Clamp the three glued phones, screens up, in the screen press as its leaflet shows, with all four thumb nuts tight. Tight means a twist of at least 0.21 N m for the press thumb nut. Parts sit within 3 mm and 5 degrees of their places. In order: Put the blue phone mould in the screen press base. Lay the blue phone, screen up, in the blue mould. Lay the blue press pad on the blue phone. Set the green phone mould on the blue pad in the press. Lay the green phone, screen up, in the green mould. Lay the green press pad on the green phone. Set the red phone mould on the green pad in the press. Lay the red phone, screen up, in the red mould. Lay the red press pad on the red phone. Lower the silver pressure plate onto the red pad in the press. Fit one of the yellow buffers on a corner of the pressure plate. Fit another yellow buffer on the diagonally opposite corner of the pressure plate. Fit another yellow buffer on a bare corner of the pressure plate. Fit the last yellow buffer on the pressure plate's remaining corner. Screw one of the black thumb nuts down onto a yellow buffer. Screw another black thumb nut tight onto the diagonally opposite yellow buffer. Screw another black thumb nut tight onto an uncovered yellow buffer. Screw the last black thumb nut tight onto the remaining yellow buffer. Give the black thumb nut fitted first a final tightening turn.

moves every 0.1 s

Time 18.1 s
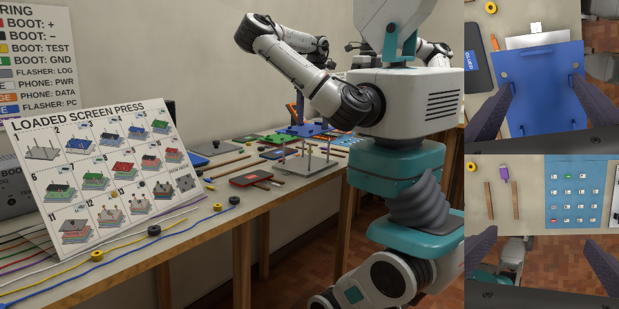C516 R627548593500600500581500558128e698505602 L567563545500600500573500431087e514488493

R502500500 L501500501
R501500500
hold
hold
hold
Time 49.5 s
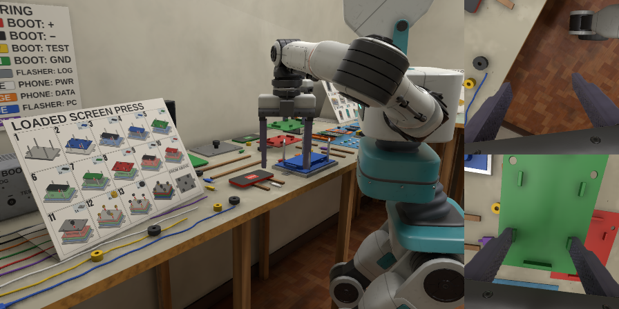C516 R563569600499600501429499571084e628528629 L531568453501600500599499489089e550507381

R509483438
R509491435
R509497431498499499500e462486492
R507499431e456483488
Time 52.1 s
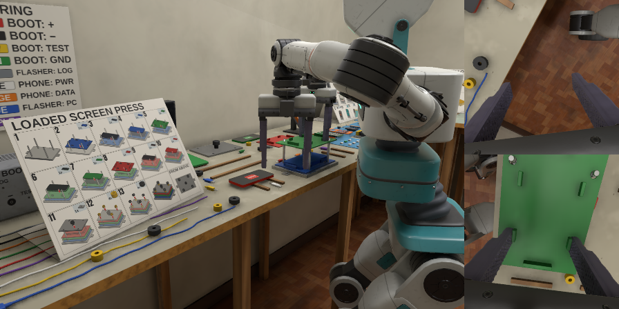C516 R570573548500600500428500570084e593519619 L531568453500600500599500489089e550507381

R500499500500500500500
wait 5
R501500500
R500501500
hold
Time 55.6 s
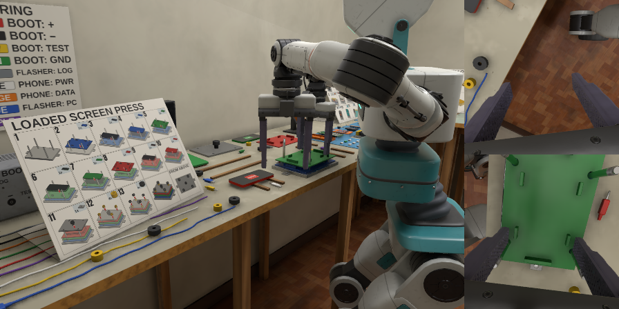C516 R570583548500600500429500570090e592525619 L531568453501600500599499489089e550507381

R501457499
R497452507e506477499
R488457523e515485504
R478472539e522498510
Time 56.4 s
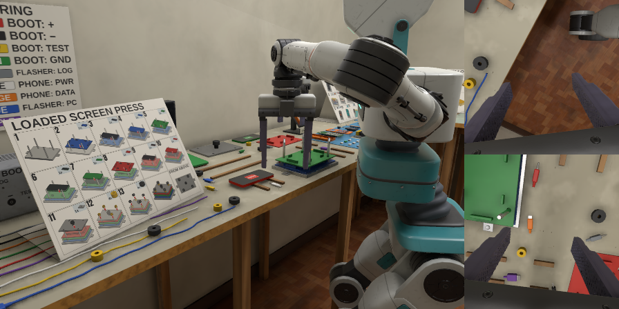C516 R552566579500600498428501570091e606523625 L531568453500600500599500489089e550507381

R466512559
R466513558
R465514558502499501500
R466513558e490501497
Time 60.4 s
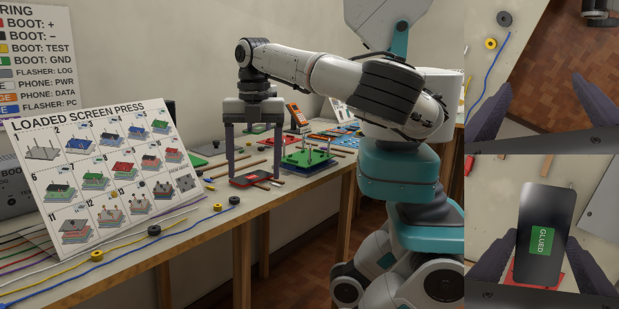C516 R525573589499600501414499552073e593524619 L511567436501600500599499489089e554514375

R513484433499491499500e481489487
R511485433499491499500e478488484
R510485434499492500500e475488480
R510488435499492500500e472490476
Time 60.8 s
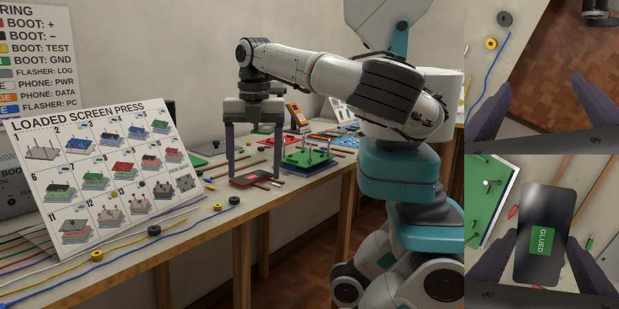C516 R530567561499600501409499540073e584519612 L511567436501600500599499489089e554514375

R511491434499491500500e474483473
R512497433499491499500e475479469
R513500433499492499500e473483464 L500500500
R513500433499492500500e472490460
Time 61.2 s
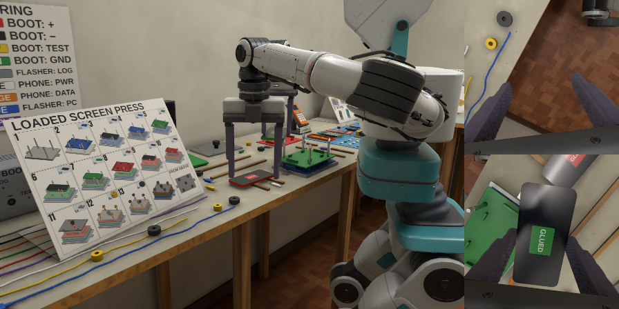C516 R535566535500600501405500530073e572512599 L511567436501600500599499489089e554513375

R513497433499492500500e474490456
R514495433499491500500e476489450
R514495434499491500500e480490449
R513497438499493500500
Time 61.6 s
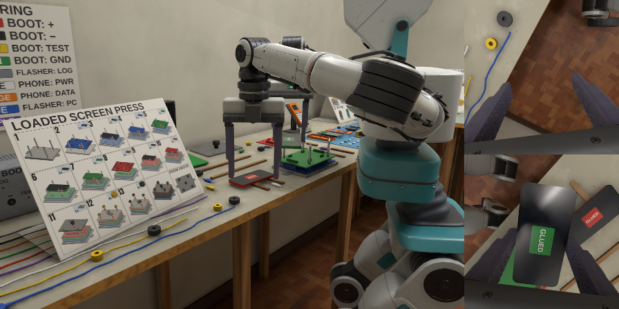C516 R542564503500600501401500516073e561507577 L511567436501600500599499489089e554514375

R510497445499494500500
R508497460499495500500
R505499475499496501500
R502500488
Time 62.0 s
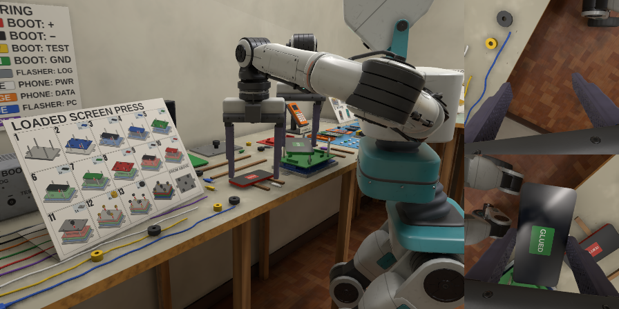C516 R545563487500600500400500509073e558506561 L511567436501600500599500489089e554514375

hold
hold
hold
R500499500
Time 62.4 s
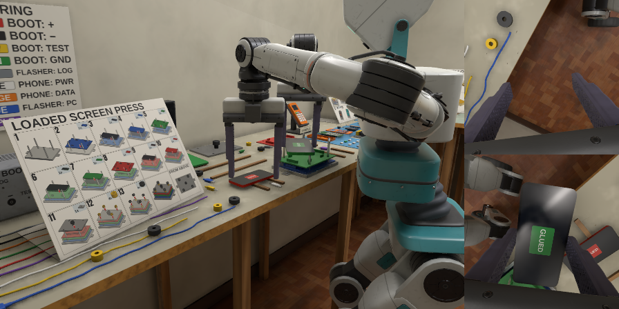C516 R545563487500600500400500509073e558506560 L511567436500600500599500489089e554514375

B500500494
B500500483
B500500470
B500500459
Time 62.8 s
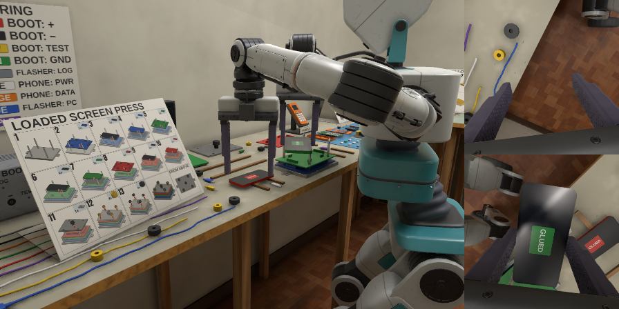C516 R545563492500600500401500515073e561506563 L508567443501600500599500483089e548514379

R500500501 L500500501 B500500449
B500500441
R500499501 L500500501 B500500434
R500499501 B500500429
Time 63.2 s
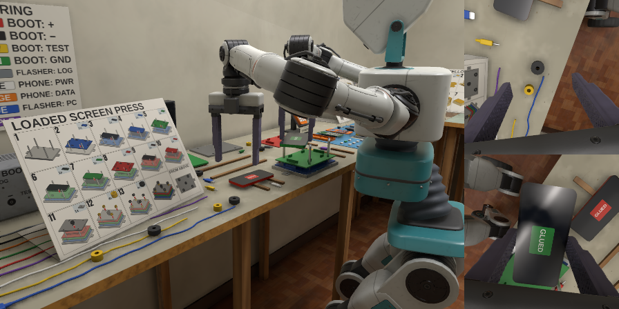C516 R547563507500600500406500534073e575506574 L501568467501600500594499465089e530513395

L500500501 B500500425
B500500424
B500500425
B500500429
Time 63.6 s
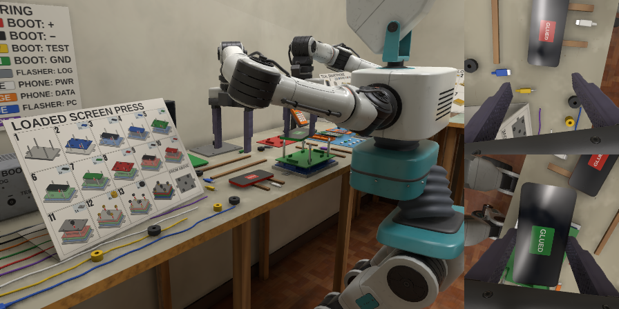C516 R552563523500600500415500552073e596506584 L499568493501600500584499446089e510513420

B500500434
B500500440
B500500449
B500500459
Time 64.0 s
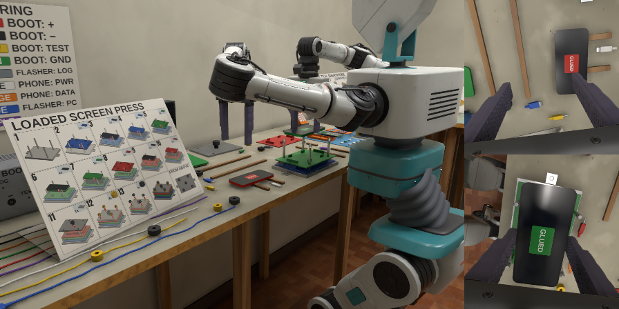C516 R560563537500600500426500567073e614506588 L501568517501600499573499432089e499513443

L499500499 B500500470
B500500481
R500500499 L500500499
L500500498
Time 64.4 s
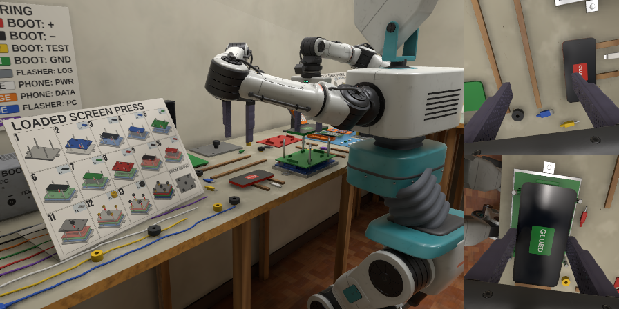C516 R563563541500600500430500572073e620506588 L503568524500600500569499427089e496513451

R499499499
hold
hold
R500501500 L499500501500499500504
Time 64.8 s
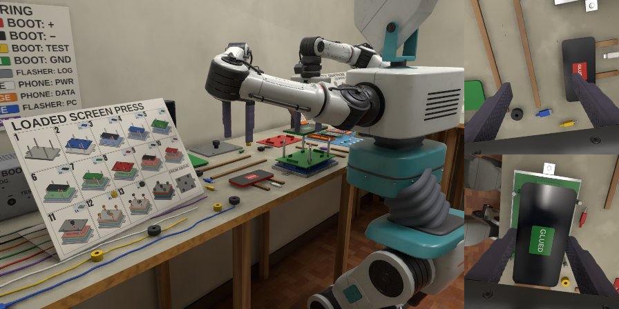C516 R562563540500600500430500571073e620506588 L503567524500600500569500427089e496514450

R499511500 L493501504500494500500
R498523501500499500500 L486503510500487500500
R498533502 L476506518500479500500
R498538502 L468508526500471500500
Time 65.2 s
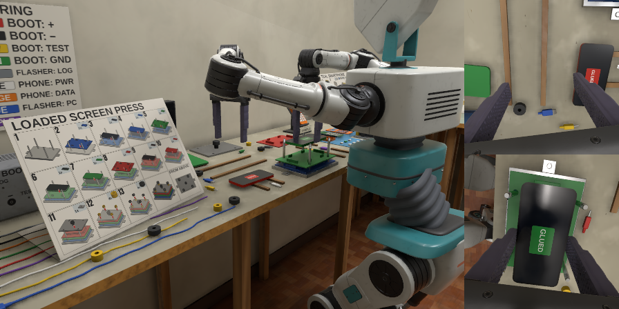C516 R562575541500600500429500571073e619511589 L495569529501600500585499447093e496513454

R499531501 L463509531500465500500
R499519500 L460509534500462501500e500492535
R500511499 L459508535500461501500e502492539
R500507499 L458507535500460501500
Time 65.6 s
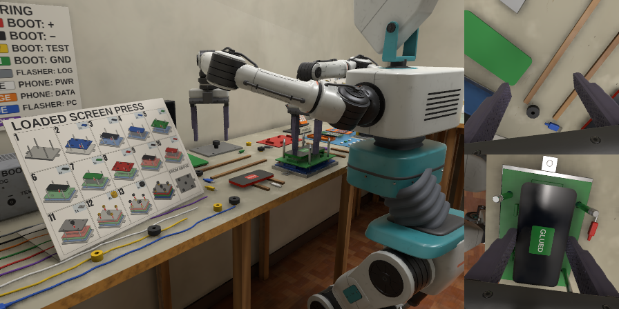C516 R561583541500600500429500571073e618516590 L477573544502600499600498502093e495510470

L456508534500460501500
L456509532501461502500
L460514528501465502500
L468519522501471502500
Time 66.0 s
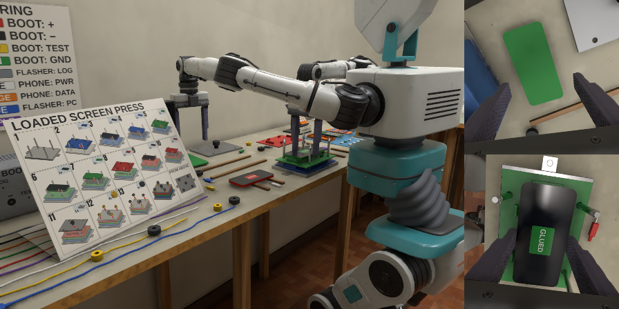C516 R561584541500600500429500571073e618516590 L460578557502600500584499554093e499513491

L480521514500482502500
L491519507500492501500
L497511502
L499504501
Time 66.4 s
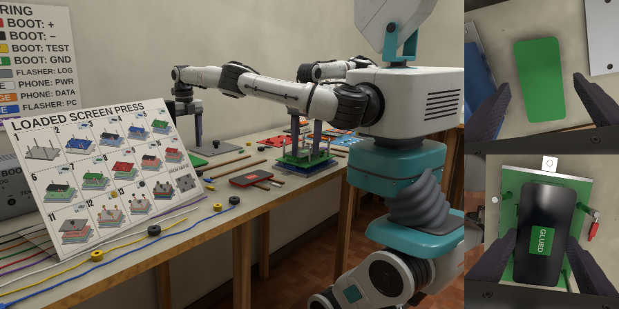C516 R561584541500600500429500571073e618516590 L456585559501600500577499564093e501519500

hold
hold
R501500500
R502500499
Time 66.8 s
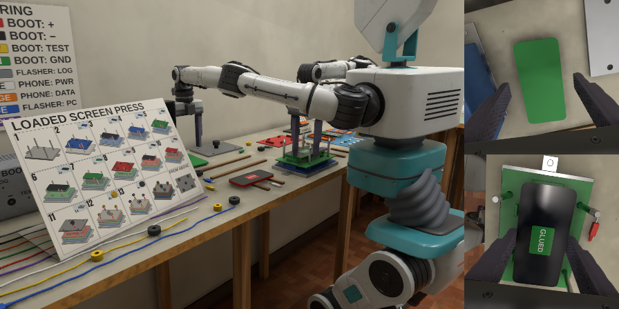C516 R561584541500600500429500571073e618516590 L456585559501600500577499564093e501519499

R503501499
R503503499
R502505499
R501505499
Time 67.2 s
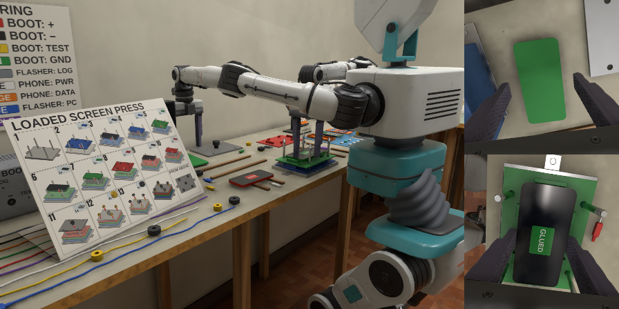C516 R562585540500600500429500571073e618517591 L456585559501600500577499564093e501518499

R500505499e499499499
R500504499
R500503500
R501503500
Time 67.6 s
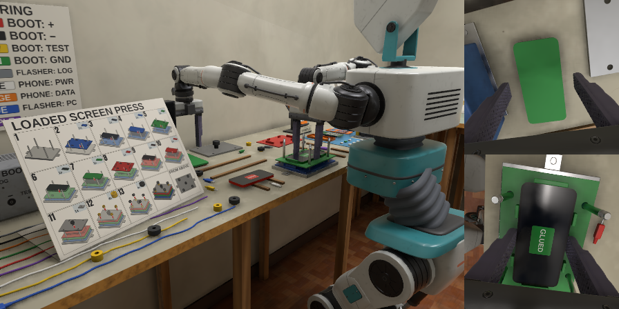C516 R562587540500600500429500571073e618517591 L456585559501600500577499564093e501518499

hold
R500499500
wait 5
R500500500500500500514
R500500499500500500512
hold
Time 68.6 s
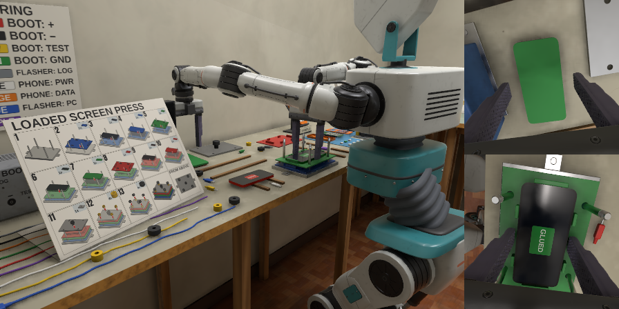C516 R562587540500600500429500571086e618517591 L456585559501600500577499564093e501518499

hold
L500501500
R501491500 L502508497
R501480500 L505517493
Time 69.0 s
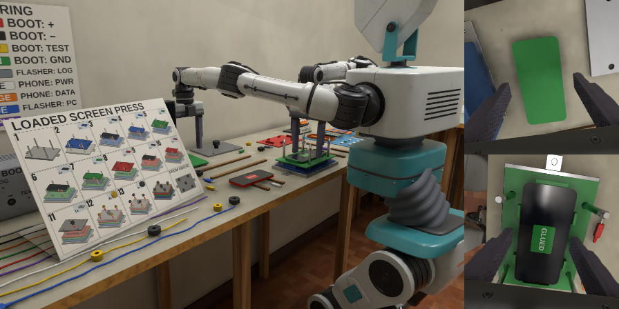C516 R563584540500600500429500571085e618517591 L457587558501600500577500564093e500519498

R500465500 L505521493
R501454500 L504519497
R511458515 L502514499
R525471534e532487520 L501508499500500500474
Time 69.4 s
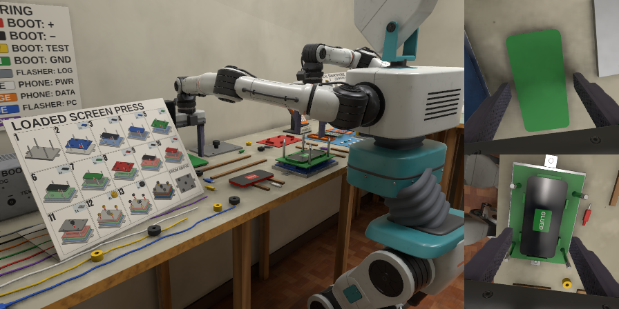C516 R566567545499600500429499571085e621509591 L458595557501600500577499564093e498521494

R536485548e546496530 L500503500
R541495555e553505532
R542501555e556511529
R542503553e556512523
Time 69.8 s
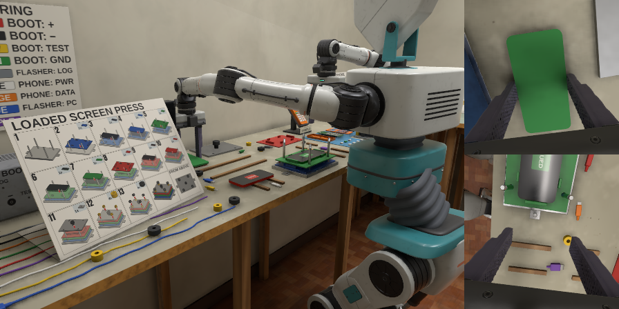C516 R583565568499600500429499571085e644510605 L458595557501600500577499564072e498521494

R543501552e556511517
R544499553e558512512
R541499549e552510506
R536501542
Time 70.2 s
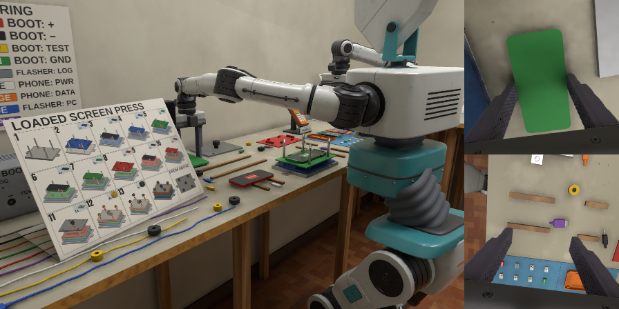C516 R602564590499600500429499571085e670515610 L458595557501600500577500564073e498521494

R528501532e534504499 L500500500
R519501522e523495496
R510500512e512494497
Re503498499
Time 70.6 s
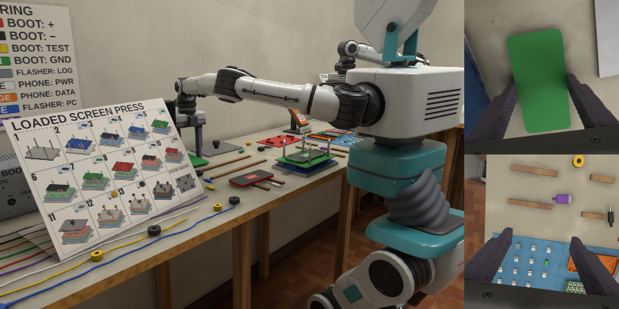C516 R609565598499600500429500571085e681515609 L458595557501600500577500564073e498521494

R500500501
hold
L500499500
L501492500
L503481500500502500500
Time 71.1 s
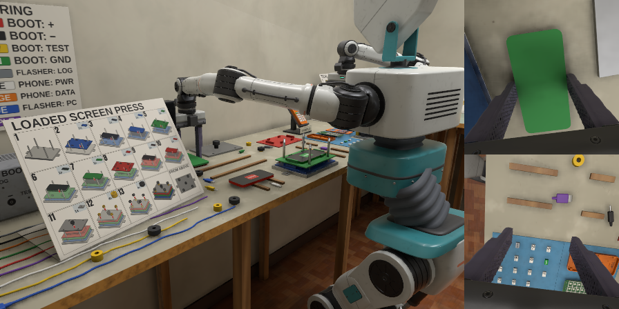C516 R609565598500600500429500571085e681515609 L458594557501600500577500564073e498521494

L517473499500508500500
L535470498500515500500
L552474496500521500500
L565480495500525499500
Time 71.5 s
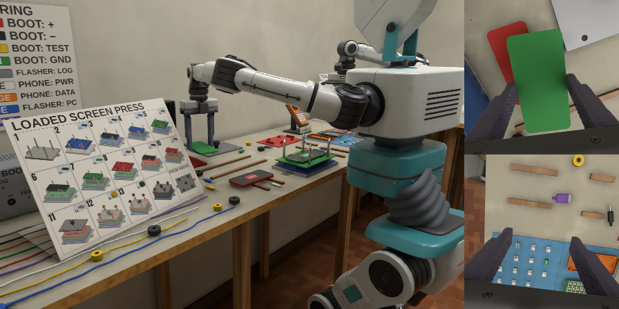C516 R609565598500600500429500571085e681515609 L469583557500600500586500551073e497513485

L568481495500527499500
L566480496499527498500e503485491
L565480497499527498500
L566482496499527499500
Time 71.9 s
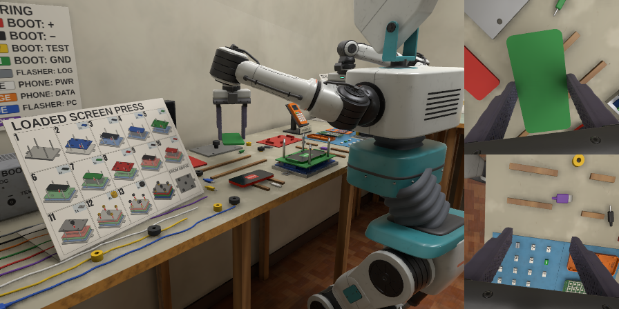C516 R609565598500600500429500571085e681515609 L501574555500600500600500507073e497507480

L566483497500528499500
L567484499500528498500
L567487500499528499500e511485519
L567490500499528499500e513485524
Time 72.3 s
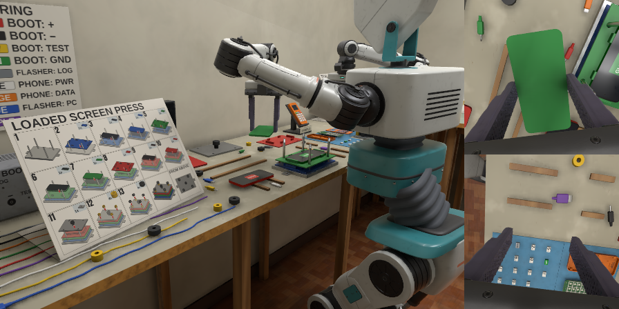C516 R609565598500600500429500571085e681515609 L530567554499600500594501466073e501502485

L569491499500528499500e515487527
L569492498500528498500e518488530
L564493497500526499500e520489530
L557495496500524499500e520491528
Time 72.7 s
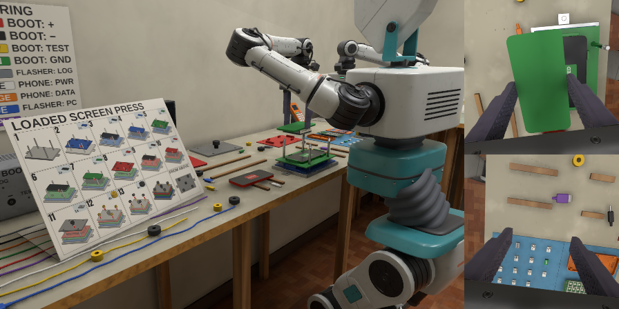C516 R609565598500600500429500571085e681515609 L559564553499600500572500431073e509496497

L545497496500519498500e517493522
L531499497500512498500
L517500499500506499500
hold
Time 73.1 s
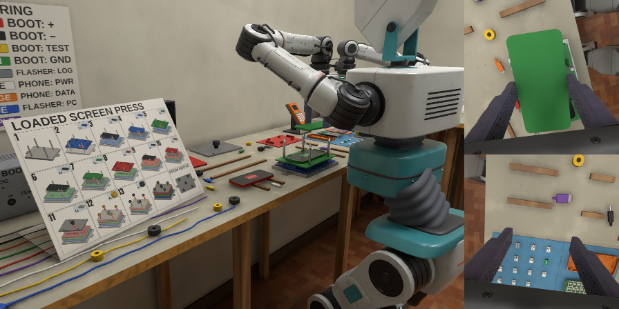C516 R609565598500600500429500571085e681515609 L573563552500600500557500418073e514493504

hold
L500500500
hold
B500500508
